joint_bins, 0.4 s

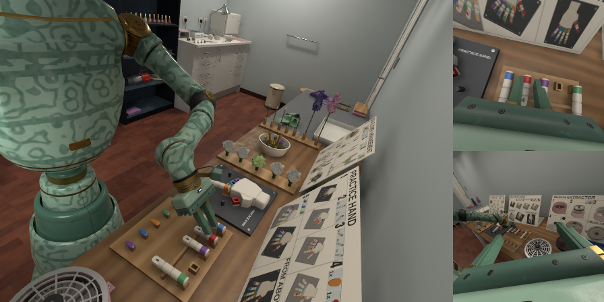R joints -37 53 60 130 -69 59 -65, 370 -356 361, 69 70 -20, 72 -70 5, 110. L joints 64 23 -80 90 50 -93 -73, 584 104 72, 61 10 -78, 15 -99 0, 21. Torso joints 345. Base. Camera 802 -255 572, -44 73 -53, 78 60 18

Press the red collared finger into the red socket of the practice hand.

128 128 128 128 128 128 128 255 123 125 124 118 117 141 126 65 128 128 128 128
